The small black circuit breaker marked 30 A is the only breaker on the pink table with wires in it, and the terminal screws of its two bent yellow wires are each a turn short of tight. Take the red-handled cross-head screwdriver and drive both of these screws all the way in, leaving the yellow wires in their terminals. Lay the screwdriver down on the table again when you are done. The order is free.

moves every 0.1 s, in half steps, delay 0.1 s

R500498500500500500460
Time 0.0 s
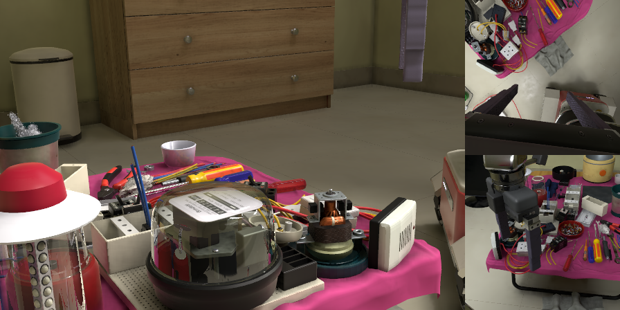C516 R563530459499600500524500597128

R491502501500496500460
R476510504498490501460
R454524510497480499500
R429538513494470499460
R411546515494462499460
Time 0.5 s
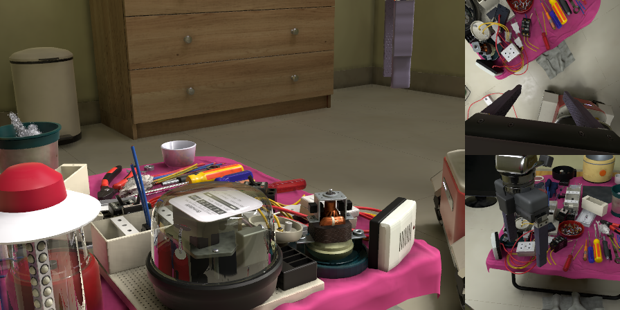C516 R556534460500600498514502599106

R405548517494460499460
R405548517494458502460
R405550517494458502460
R417554516494464502462
R434562514496472501500
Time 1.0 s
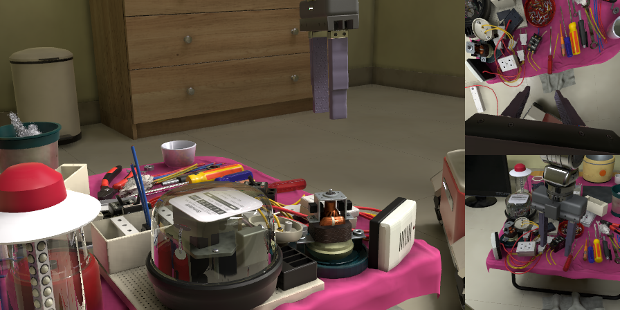C516 R532547465502600494478507597061

R460572508498482501500
R482580503
R497572499499498503500
R500554500
R499528498
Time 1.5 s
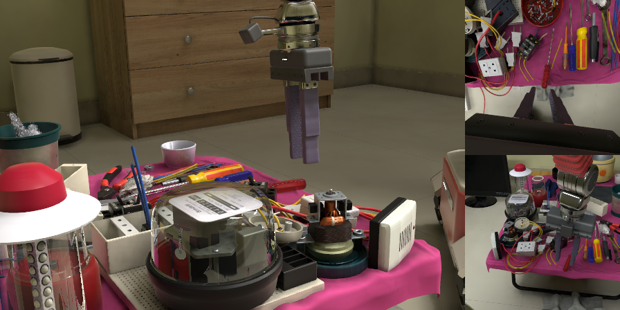C516 R525566467503600493467508594036

R499510498
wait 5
R500496500
hold
hold
hold
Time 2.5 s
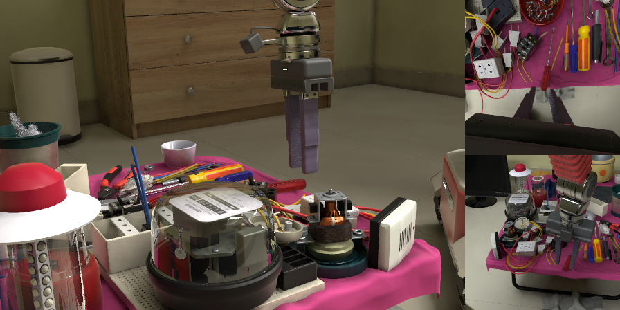C516 R524568467503600492467508594036

R500506500
R498516501
R499524503
R499528503
R498526501
R498518501
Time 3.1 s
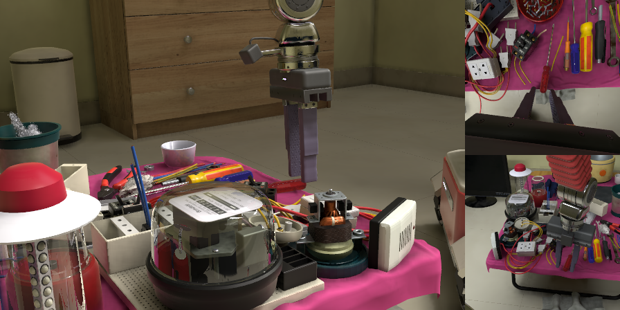C516 R524573467503600492467508594036

R500508500
hold
hold
R500498500500500500479
hold
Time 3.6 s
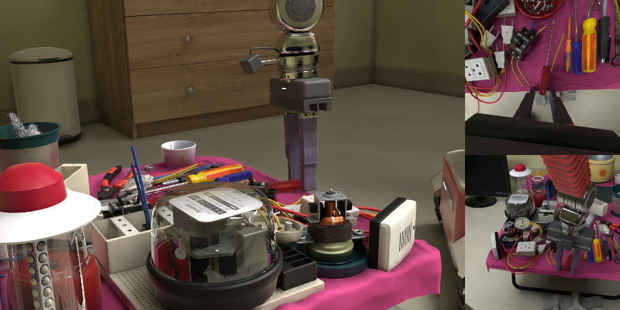C516 R524576467503600493467508594037

hold
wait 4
R500498500500500500496
hold
hold
hold
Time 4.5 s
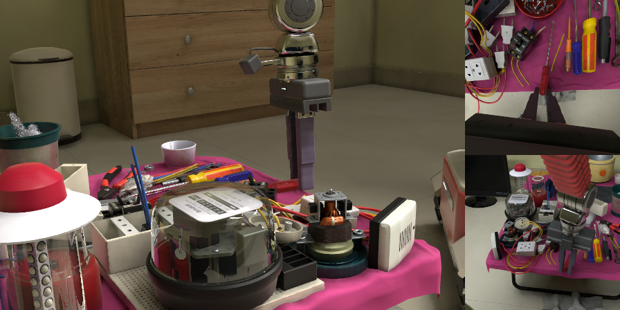C516 R524576467503600492467508594018

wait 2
R500496500508502504507
R498490501516504506500
R499472498513510505500
R496452498507518503500
R492422496501534502500
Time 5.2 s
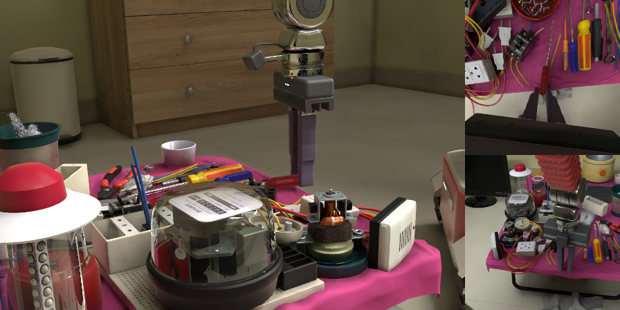C516 R524573467499600500472500596018

R491410494500550500500
R488432489499564498500
R486468487501574497500
R483488485499578496500
R479486483497580492500
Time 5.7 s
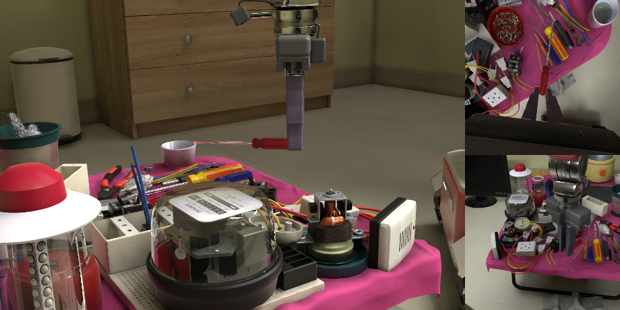C516 R521558465500600501524499597018

R477472484491580484500
R479456483481580476500
R479438483471578472500
R483430483460578470500
R483426483453578474500
